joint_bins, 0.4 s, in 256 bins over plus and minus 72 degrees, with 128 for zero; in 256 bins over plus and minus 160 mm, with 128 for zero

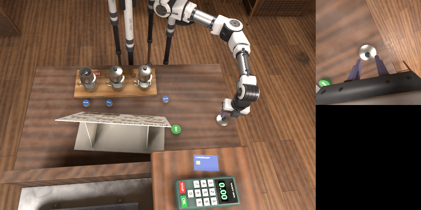R joints -38 90 86 73 -89 -93 5, 863 19 70, 1 0 -100, 64 77 0, 38. Torso joints 635. Base. Camera 1013 -539 973, -36 28 -89, 49 87 7

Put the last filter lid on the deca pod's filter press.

128 127 131 129 128 131 128 87 127 128 128 128
